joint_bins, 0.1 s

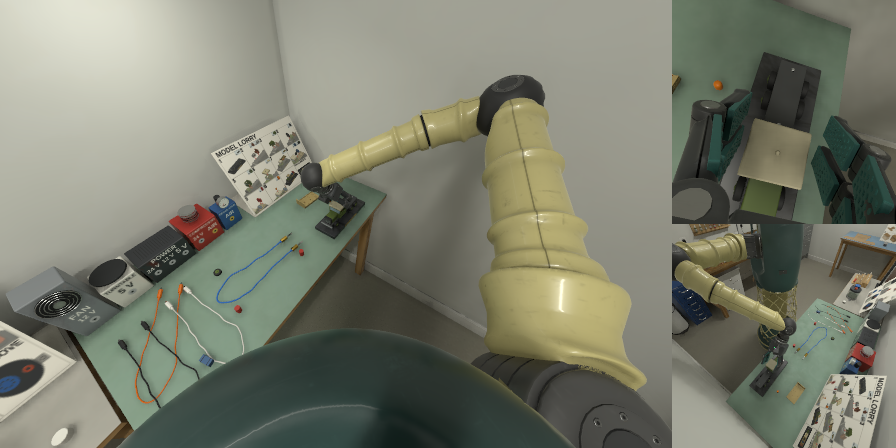R joints 107 32 55 109 65 82 129, 777 -186 882, 39 -44 -81, -74 -67 1, 66. Torso joints 642. Base. Camera 127 -19 1487, 64 -15 -75, -23 -97 0

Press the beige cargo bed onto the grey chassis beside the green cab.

128 128 128 128 128 128 128 151 128 128 128 128
